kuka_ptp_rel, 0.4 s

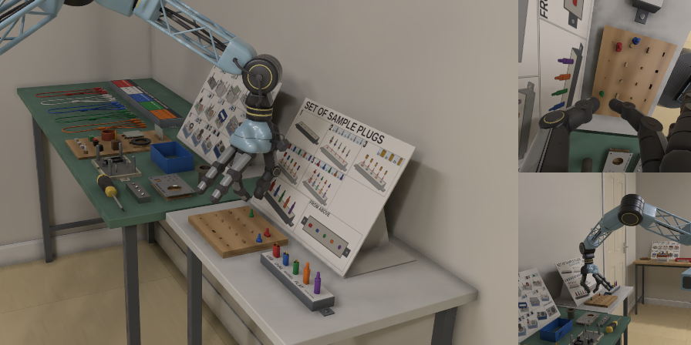R joints -50 64 -58 91 58 64 134, 754 169 83, -6 -3 -100, -93 -36 7, 14, tips 0 -20 176, 30 125 157, 0 18 178, -30 124 157. Torso joints 528. Camera 367 -1213 676, 26 90 -36, 96 -27 3

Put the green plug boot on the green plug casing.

PTP_REL {A1 0.41, A2 0.87, A3 0.81, A4 -0.48, A5 0.43, A6 -0.31, A7 0.83}
GRIP(14.2)
